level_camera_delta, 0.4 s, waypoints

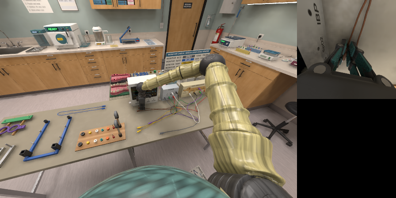R -60 694 652, -2 100 0, 1 0 -100, 11. Base. Head -16 42. Camera 1514, 0 67 74, 100 0 0

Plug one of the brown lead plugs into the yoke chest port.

R525442500500514500489 B500500500 E501500
